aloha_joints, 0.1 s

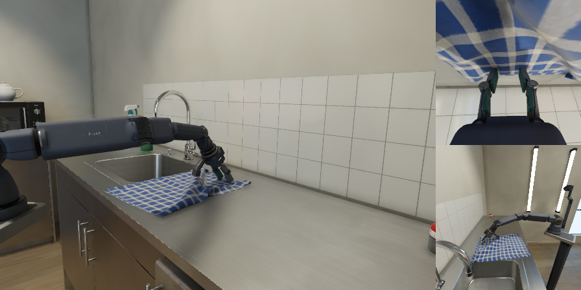R joints -34 85 69 40 -87 48 -151, 571 574 930, 38 45 -81, -76 65 0, 42. Camera 641 -544 1247, -9 98 -17, 100 9 2
[-0.588, 1.477, 1.209, 0.696, -1.523, 0.840, -2.638, 0.43]

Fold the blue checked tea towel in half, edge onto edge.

[-0.588, 1.479, 1.210, 0.693, -1.521, 0.839, -2.641, 0.39]
